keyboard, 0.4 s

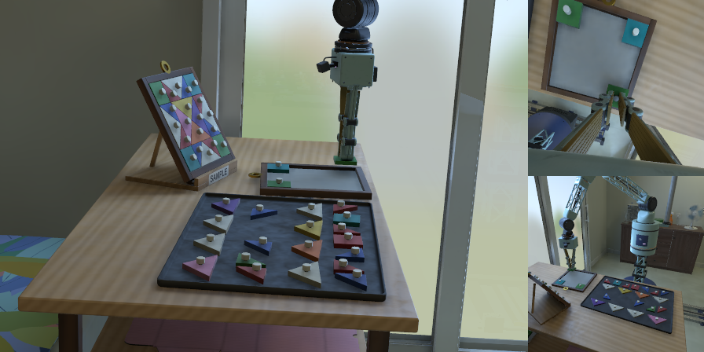R 222 462 2118, 0 100 0, -14 0 99, 13. Camera 1293, 1 25 97, 100 -4 0

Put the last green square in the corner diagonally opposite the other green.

> f17 x5
